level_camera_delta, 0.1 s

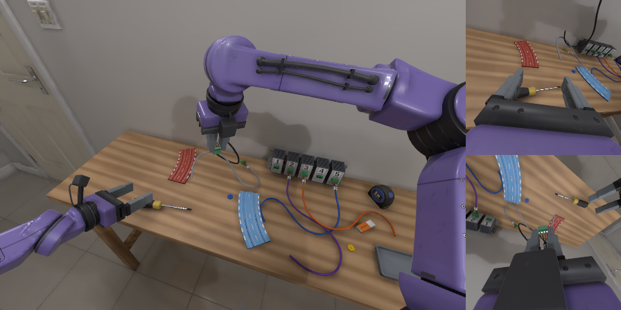R -39 309 384, -17 96 21, -92 -8 -38, 19. L -279 480 369, 50 37 78, 86 -11 -50, 78. Base. Camera 1416, 0 67 74, 100 0 0

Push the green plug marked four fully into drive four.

R500500500500500500481 L520500512498493504500 B500500500
